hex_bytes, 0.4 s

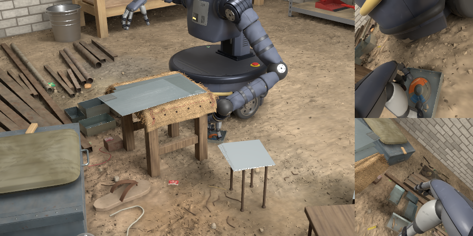R -210 565 2117, 0 100 0, -83 0 -56, 96, tips 15 -12 123, 21 106 124, 4 106 125, -13 107 122, -28 104 102. L 141 1049 1882, -1 100 0, 49 1 -87, 36, tips 15 -12 115, 15 -80 116, 6 -45 63, -10 -42 56, -22 -42 51. Camera 1061, -1 45 89, 100 3 0

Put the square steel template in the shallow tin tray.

80080080080080080000080080080080080080080080080080080080080080080083B81D6727F37F27648E07FE8208367FC7B982C80080385480381184C7F97FE821
